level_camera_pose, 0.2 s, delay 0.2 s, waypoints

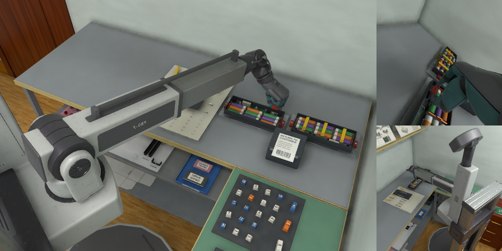R 336 966 998, 0 100 -1, 88 0 -47, 6, tips 15 28 122, 16 65 123, 7 33 73, -8 29 66, -17 30 58. Base. Camera 1030, -2 73 68, 100 2 0
R584741499500600499588500453006t500500500i500500500m500500500r500500500l500500500 B500500500

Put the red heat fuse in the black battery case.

R584745500500600499589500454000t501507498i501495499r500500498l501500502
